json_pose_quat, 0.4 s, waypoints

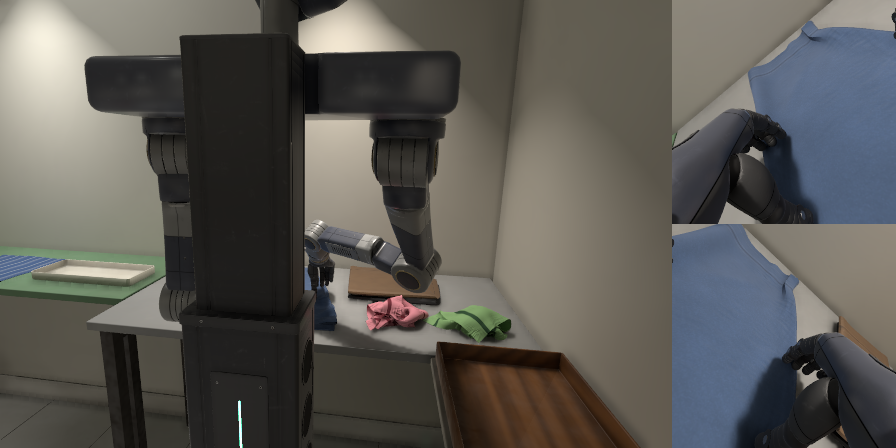R 505 30 812, 3 0 -100, 100 6 3, 85, tips 15 -3 124, 21 97 125, 4 96 125, -13 97 121, -27 94 107. L 492 223 810, 4 0 -100, -100 -6 -4, 85, tips 15 3 124, 21 -97 126, 4 -96 126, -13 -97 122, -28 -97 106. Base. Camera -594 -186 1259, 97 14 -21, 15 -99 2
{"right": {"position": [0.505, 0.030, 0.812], "rotation": [0.012, 0.684, 0.729, 0.008], "gripper": 0.085, "thumb": [0.015, -0.003, 0.124], "index": [0.021, 0.097, 0.125], "middle": [0.004, 0.096, 0.125], "ring": [-0.013, 0.097, 0.121], "little": [-0.027, 0.094, 0.107]}, "left": {"position": [0.492, 0.223, 0.810], "rotation": [0.013, -0.728, 0.685, -0.012], "gripper": 0.085, "thumb": [0.015, 0.003, 0.124], "index": [0.021, -0.097, 0.126], "middle": [0.004, -0.096, 0.126], "ring": [-0.013, -0.097, 0.122], "little": [-0.028, -0.097, 0.106]}, "base": [0.000, 0.000, 0.000]}

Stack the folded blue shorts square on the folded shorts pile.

{"right": {"position": [0.505, 0.030, 0.810], "rotation": [0.013, 0.685, 0.728, 0.010], "index": [0.021, 0.096, 0.125], "little": [-0.028, 0.097, 0.106]}, "left": {"position": [0.493, 0.223, 0.808], "rotation": [0.012, -0.729, 0.684, -0.012], "thumb": [0.015, 0.003, 0.125], "index": [0.021, -0.096, 0.126], "little": [-0.028, -0.098, 0.106]}}
